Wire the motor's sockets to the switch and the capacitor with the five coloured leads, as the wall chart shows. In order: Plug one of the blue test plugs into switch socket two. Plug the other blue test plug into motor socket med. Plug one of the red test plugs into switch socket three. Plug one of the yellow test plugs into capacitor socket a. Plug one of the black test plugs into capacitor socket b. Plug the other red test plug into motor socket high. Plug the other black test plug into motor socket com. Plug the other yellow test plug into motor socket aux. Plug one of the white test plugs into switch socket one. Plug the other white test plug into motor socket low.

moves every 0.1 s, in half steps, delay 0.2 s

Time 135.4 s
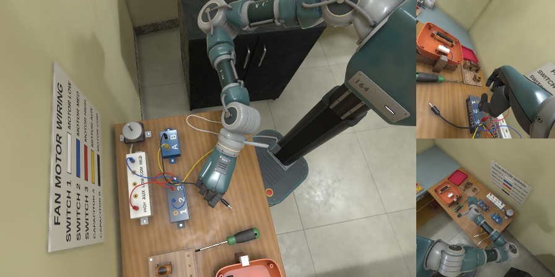C570 R513672272481593469466465413009t517530606i517565608m507544575r490540566l479539559e518643390

R534562504497514464500
R523570501497514464500
R511576500499516463500
R503580500499516463500
R500582500500514465500
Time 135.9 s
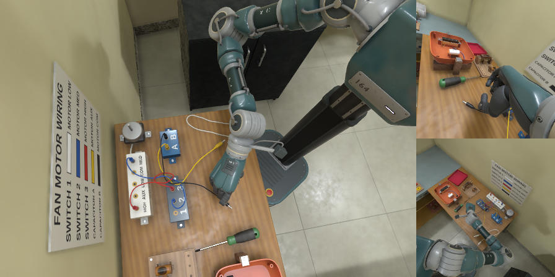C570 R525686273509594467444477420009t517530606i517565608m507544575r490540566l479539559e527651392

R499582499501512469500
R500572500500510476500
R500560500501508483500
R500542500500504489500
R501524499
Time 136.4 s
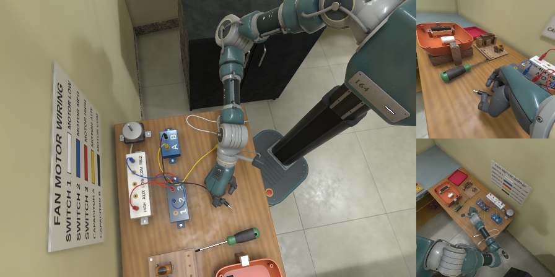C570 R526708273532587464431496428009t517530606i517565608m507544575r490540566l479539559e532655390

R501510501
R503502500
hold
hold
R499504493500496500500
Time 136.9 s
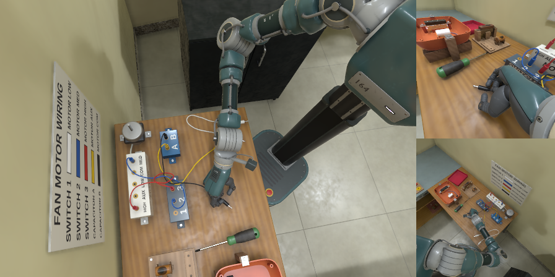C570 R526714273536586463429500429009t517530606i517565608m507544575r490540566l479539559e533657389

R495510486500490500500
R494518484501490501500
R495520488501492501500e478490482
R500516494
R501510499
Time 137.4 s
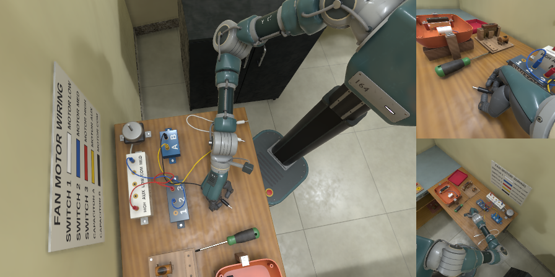C570 R524717271538586466433500425009t517530606i517565608m507544575r490540566l479539559e530656386

R504506502
Rt500499500
hold
hold
Rt500504500i500495500
hold
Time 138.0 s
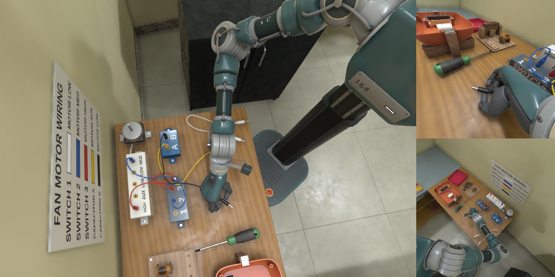C570 R524719270538586466434499424009t517530606i518565607m507544575r490540566l479539559e528655384

hold
Ri501495500
Rt500502501
Ri501496501
Rt500501499i500498499m500500499
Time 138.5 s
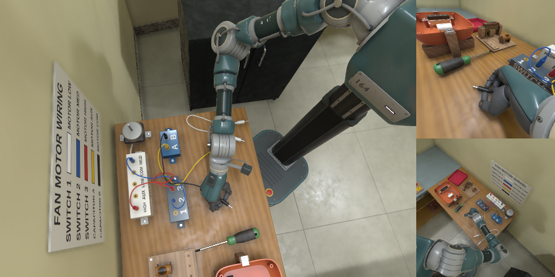C570 R524719270538586466434500425003t518533606i518559607m507544575r490540566l479539559e528655384

Rt500505497i501494497m500500497r500500497l500501498
Rt501510495i502490494l501500497
Rm500500497r500500497l501501497
Rm500500497r500500497l501501498
Ri500491495m500500497r500500497l501501498
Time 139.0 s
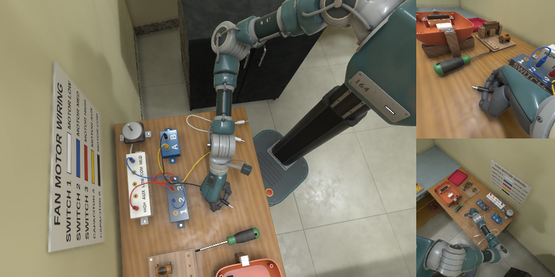C570 R524719270538586466434500425000t518535606i520556607m507544571r490540563l479539557e528655384

Rt501510495m500500497r500500497l500500498
Rm500500497r500500497l500500498
hold
R503496500t501512494i502489494m500500497r500501497l500501498
R504488499501500501500m500500497
R504470499503498506500t501510495i502490495m500500497l500501498
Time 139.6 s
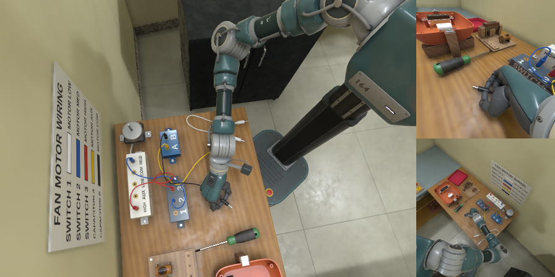C570 R524719270538586466434500424000t518535606i519556607m507544567r490540559l479540553e528655384

R504450499507496513500t500507497i501493497m500501498r500501499
R504430499509494519500t500505498i501494498l500501499
R506412497512492525500r499501499
R504402499513492532500t501507497i501493497r499501499
R503398500514492536500t501509496i502492496
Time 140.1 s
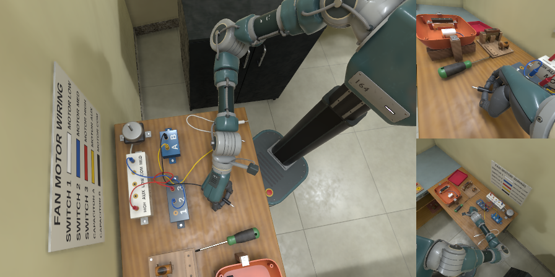C570 R524707270530591472437497422001t517535606i519556608m507545563r490542556l478542551e526653385

R496400501514492536500t501510495i502491495e463474474
R487404504514490536500t501511494i502490494
R470416509517492536500t502512493i502489493
R454432512517492536500t502513493i502488493
R440450517515492537500t501511494i502490494
